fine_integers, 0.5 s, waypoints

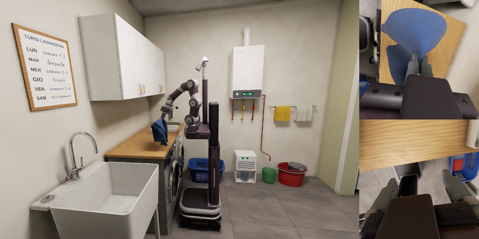R 352 -227 1124, 1 0 -100, 1 -100 0, 94. L 359 132 1187, 42 19 -89, 90 3 43, 7. Base. Camera -65 1630 1484, 16 -97 -19, -99 -16 -3
35165,-22744,112361,31383,97,102,9386,35863,13157,118672,19679,21126,6484,730,0,0,0

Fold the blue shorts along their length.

35153,-22743,112364,31380,96,108,9386,35849,13155,118749,19658,21110,6514,473,3,1,0
